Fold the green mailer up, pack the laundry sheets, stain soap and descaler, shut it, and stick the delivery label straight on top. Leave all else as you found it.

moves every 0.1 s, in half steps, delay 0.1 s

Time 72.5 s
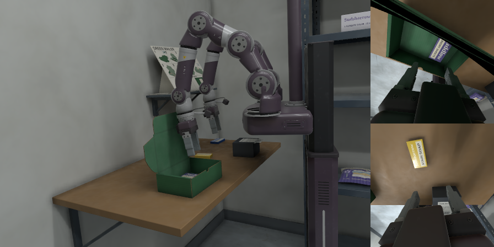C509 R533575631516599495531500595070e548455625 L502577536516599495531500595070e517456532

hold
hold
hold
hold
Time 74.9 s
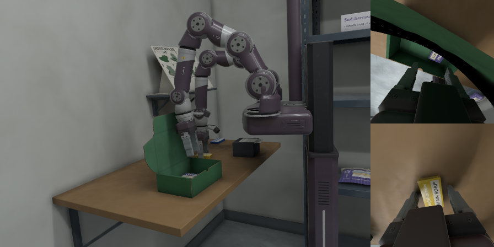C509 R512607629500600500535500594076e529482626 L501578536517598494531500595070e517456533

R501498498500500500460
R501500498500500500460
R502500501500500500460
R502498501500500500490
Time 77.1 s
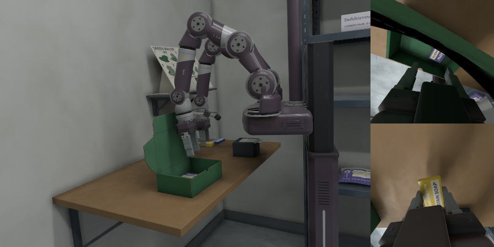C509 R517589630503600499534500594049e537468624 L501578536517598495531500595070e517456532

R575436508494496481500
R573440508494496481500
R549462504496496488500
R521484501
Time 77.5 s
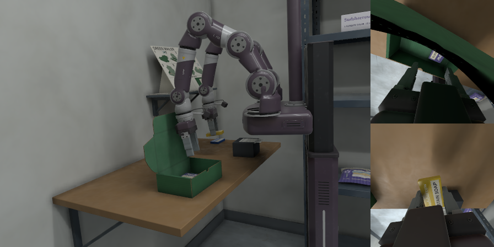C509 R531577632514599495531500595049e547457626 L501577536517598495531500595070e516456533

hold
hold
hold
R484500459501504503500 L490498461
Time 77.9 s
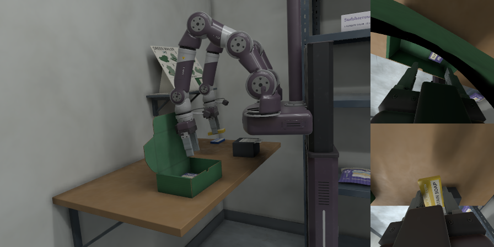C509 R532576632516599495531500595049e548456626 L501578536517598494531500595070e516456533

R467502415503506503500 L478498421
R458502393503508503500 L470500399
R457500390501508504500 L467500398
R464494393500508506500 L468500401
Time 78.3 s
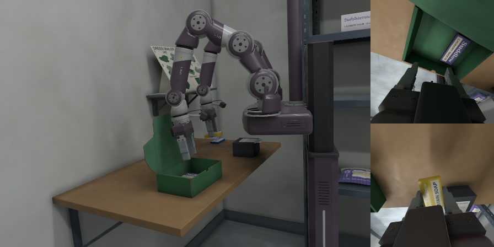C509 R526577615514599497535498594049e545457616 L497578521517598496531499595070e514457524

R472488396502506507500 L469498403
R476486397504506508500 L471498404
R476488397504506508500 L469498403
R472488396503506505500 L470498401
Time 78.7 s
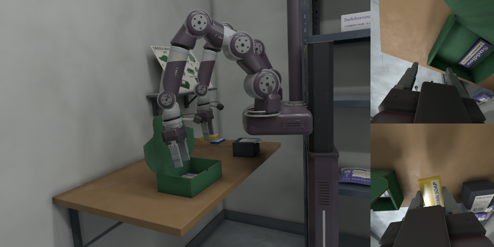C509 R520575593509600499539497592049e545456601 L490578501517598496531499595070e512459511

R469490397503506505500 L472498408
R469492397503508505500 L484498442
R469496399502508507500 L495498477
R465498402500506506500
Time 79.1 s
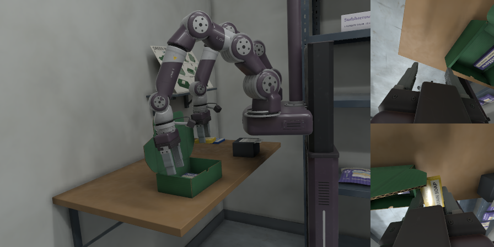C509 R514573574506600502543496590049e545458588 L486578487517598496531499595070e511462500

R462500405500506506500
R460504406498506506500
R457508409498508506500
R456512411499508504500
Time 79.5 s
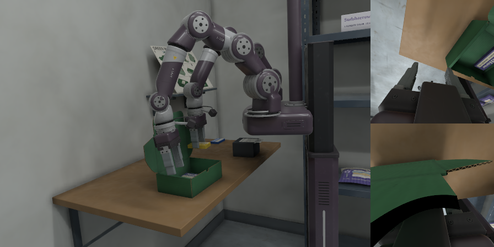C509 R506574552503600503548496588049e544465577 L486578486517598495531500595070e511462500

R455512415499506504500
R455516420496506505500
R453522425496506505500
R457534439497506503500
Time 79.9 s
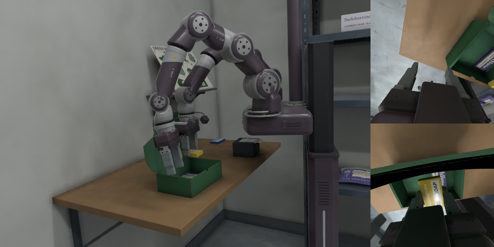C509 R496577534501600502553498585049e540476567 L486578486517598495531500595070e511462501

R463548454495504503500
R478566471
R492578487497502503500
R499584497
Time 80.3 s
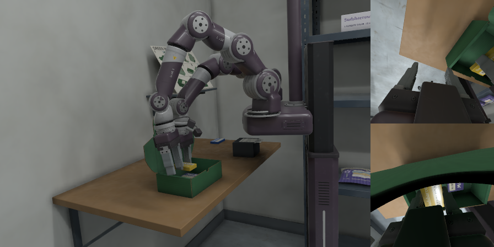C509 R490588525501600500554499584049e535492562 L485578486517598495531500595070e511462501

R502580501
R503566503
R501546503499500502515
R501522503
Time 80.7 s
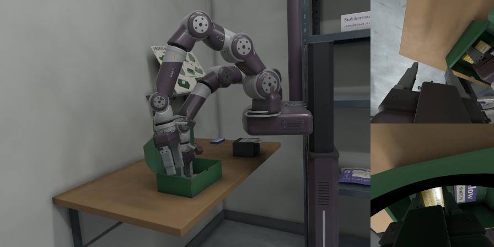C509 R490604525500600500555500584049e534505560 L486578486517598495531500595070e511462501

hold
hold
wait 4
R503498503 L503496503
hold
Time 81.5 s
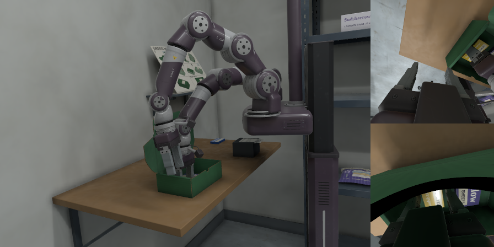C509 R490606525499600500555500584064e533507560 L486578486517598495531500595070e511462501

hold
L502498501
hold
R502492501
R502454501
R501412503
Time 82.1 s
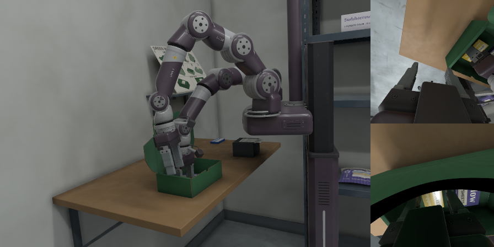C509 R490605525499600500555500584064e533507560 L486578486517598495531500595070e511462501

R503392505
R506396513501500498506
R516420535501498496500
R528444560501496496500
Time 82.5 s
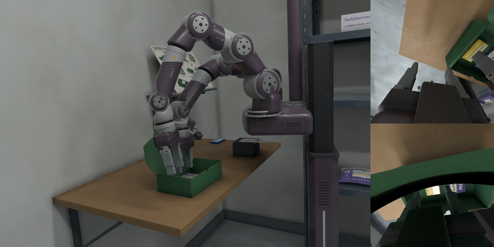C509 R490589526499600500555501584064e536491562 L486578486517598495531500595070e511462501

R542464582506494494500
R554470592513492492500 L506498508
R559476596518492491500 L516498539
R560476598518492491500 L528498573499502502500
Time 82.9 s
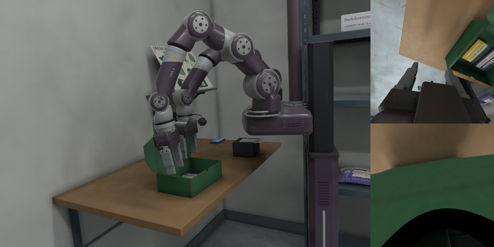C509 R497578541502600503552496586070e539476569 L486578487517598495531500595070e511462501

R557478599515492492500 L534496594
R555480601513494492500 L535498598
R555484601511494491500 L535498596
R552486602509494492500 L535500596
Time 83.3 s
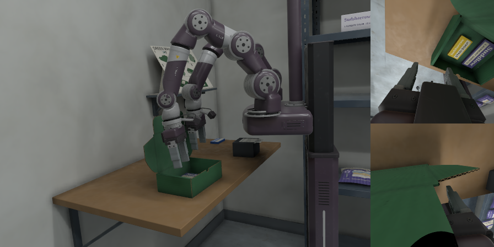C509 R507574559506599513547486587070e543466577 L490578501516599494532501595070e513458511

R550490603504492493500 L535498596
R547492604500494494500e505466554 L535498596e509496535
R546496608496494492500 L537498597
R543498610494494494500 L533498591
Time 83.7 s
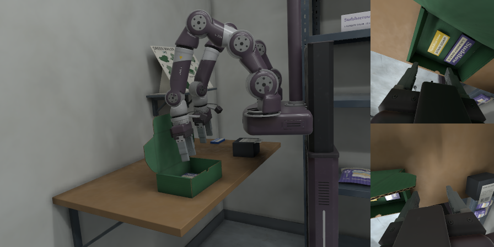C509 R517572583510598516542481589070e546458588 L498578523516599494531501595070e515457524

R541504611489492494500 L522500560
R539506610487492496500 L509498524
R537508609485494495500
R536508611482494496500
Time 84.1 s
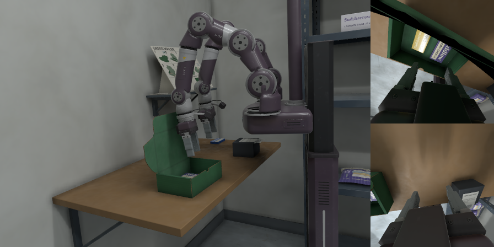C509 R525573605513599509536487592070e546454603 L502578536516599493532501595070e517456532

R534510613480492496500
R532512606482494496500
R521508568490496499500
R510502527
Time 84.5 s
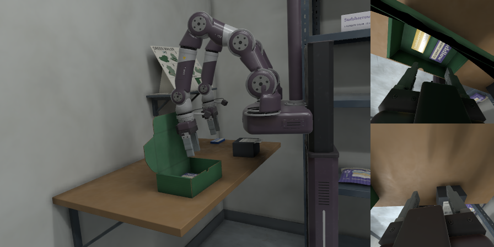C509 R531576628516599496532499595070e547455623 L502578536516599494531500595070e517456532

hold
hold
hold
hold
